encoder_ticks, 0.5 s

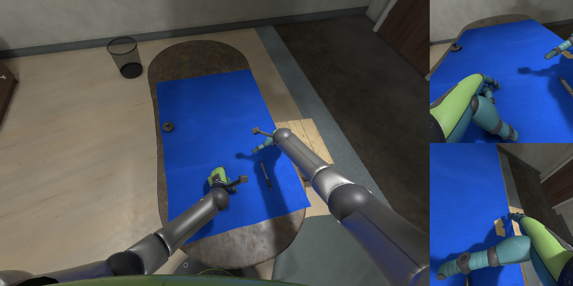R joints 37 13 -46 38 11 -41 53, 630 -228 25, -10 4 -99, 94 -32 -10, 96, tips 86 -26 90, 25 136 105, 4 152 103, -16 137 105, -38 123 85. L joints 8 -1 -45 62 -39 -40 108, 477 -38 12, 22 -41 -88, -88 -48 0, 67, tips 15 11 123, 15 -99 125, 6 -43 74, -10 -40 66, -21 -39 60. Head 3 58. Camera 119 3 857, 53 3 -85, 5 -100 0
2465,2191,1519,2475,2171,1586,2655,96,86,-26,90,25,136,105,4,152,103,-16,137,105,-38,123,85,2139,2038,1540,2756,1602,1596,3279,67,15,11,123,15,-99,125,6,-43,74,-10,-40,66,-21,-39,60,2081,2705

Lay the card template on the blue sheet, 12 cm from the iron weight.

2475,2151,1511,2410,2160,1628,2648,96,87,-26,90,25,138,104,4,152,104,-16,137,105,-38,123,85,2141,2036,1540,2748,1606,1600,3279,63,14,11,122,14,-91,127,6,-43,74,-10,-40,67,-21,-38,60,2081,2704
